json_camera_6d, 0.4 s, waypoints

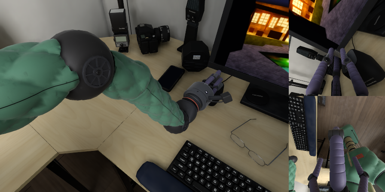R 156 308 46, 6 65 76, 12 75 -65, 102. L 257 -68 638, 68 -58 44, 65 76 0, 21. Camera 561, -6 -65 -76
{"right": {"position": [0.156, 0.308, 0.046], "rotation": [0.991, -0.132, 0.036, 0.123, 0.746, -0.654], "gripper": 0.102}, "left": {"position": [0.257, -0.068, 0.638], "rotation": [0.335, -0.292, -0.896, 0.652, 0.758, -0.004], "gripper": 0.021}}

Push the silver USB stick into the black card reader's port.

{"right": {"position": [0.156, 0.308, 0.047], "rotation": [0.991, -0.132, 0.035, 0.123, 0.747, -0.654], "gripper": 0.102}, "left": {"position": [0.257, -0.067, 0.640], "rotation": [0.336, -0.295, -0.894, 0.651, 0.759, -0.005], "gripper": 0.050}}
